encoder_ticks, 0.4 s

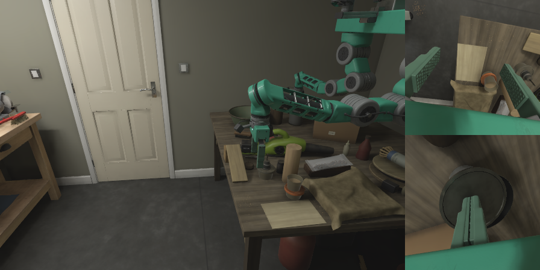R joints 78 -34 87 40 144 93 -90, 74 -738 173, -8 -30 -95, -25 -92 31, 0. L joints 9 24 56 29 127 139 118, 593 325 317, 0 0 -100, 0 -100 0, 104. Torso joints 555. Base. Camera 770 1097 771, 3 -91 -42, -100 -2 -3
2933,1662,3040,2509,3688,3104,1026,0,2145,2316,2686,2373,3494,3626,3396,104,555,0,0,2048

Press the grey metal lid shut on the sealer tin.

2946,1678,3023,2499,3698,3086,1022,0,2146,2316,2687,2373,3493,3626,3395,104,555,0,0,2048
